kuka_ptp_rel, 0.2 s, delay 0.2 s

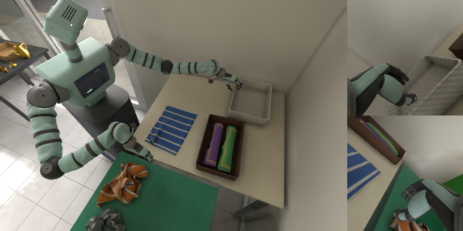R joints 59 47 -52 114 60 -101 101, 544 -127 81, 6 0 -100, 100 0 6, 34, tips 13 16 105, 17 63 105, 3 63 105. L joints 52 39 13 54 45 -47 4, 736 505 124, 44 7 -89, -88 -16 -45, 34, tips 13 -16 105, 18 -63 106, 3 -63 105. Torso joints 177. Base. Camera 882 -292 838, -39 47 -79, 82 56 -7

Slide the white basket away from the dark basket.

R: GRIP(34.0)
L: PTP_REL {A1 -0.10, A2 -0.09, A3 0.25, A4 0.14, A5 -0.40, A6 0.27, A7 0.15}
L: GRIP(34.5)
